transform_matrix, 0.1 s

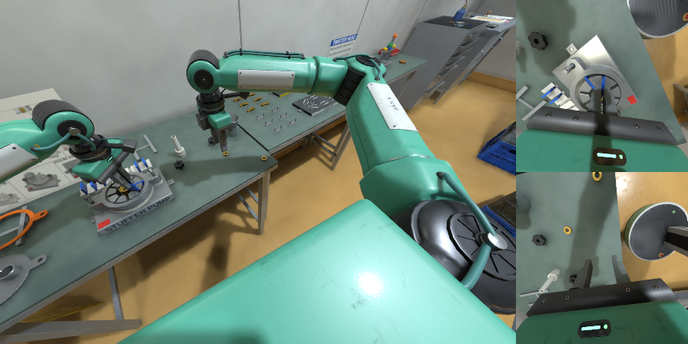R 547 -130 162, 0 0 -100, -99 -14 0, 38. L 570 160 113, 2 -1 -100, -80 60 -2, 5. Base. Camera 123 -36 522, 56 -31 -77, -48 -88 0
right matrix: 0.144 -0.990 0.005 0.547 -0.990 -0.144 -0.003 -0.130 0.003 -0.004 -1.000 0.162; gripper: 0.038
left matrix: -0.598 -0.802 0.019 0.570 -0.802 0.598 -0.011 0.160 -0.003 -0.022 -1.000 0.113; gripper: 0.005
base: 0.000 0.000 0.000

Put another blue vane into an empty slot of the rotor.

right matrix: 0.144 -0.990 0.004 0.547 -0.990 -0.144 -0.003 -0.131 0.004 -0.004 -1.000 0.161
left matrix: -0.598 -0.801 0.017 0.570 -0.801 0.598 -0.009 0.159 -0.003 -0.019 -1.000 0.106; gripper: 0.000
